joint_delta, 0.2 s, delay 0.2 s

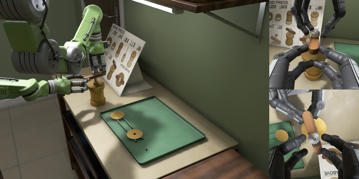R joints -28 9 44 59 122 146 90, 504 30 171, 0 0 -100, 50 87 0, 31, tips 18 -24 147, 18 23 146, -18 23 147, -18 -23 147. L joints -41 -26 -8 114 85 34 -7, 438 50 131, 96 -19 -20, -19 -98 0, 16, tips 18 15 146, 18 -17 146, -18 -6 143, -18 5 142. Torso joints 756. Base. Camera -255 -856 683, 66 58 -47, 65 -76 -3

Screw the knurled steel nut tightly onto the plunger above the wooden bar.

R496501528464511486337500t500500500i500500500m500500500r500500500 L500500500500499501500484t500485494i500524489m500510495r500490495 B500500500
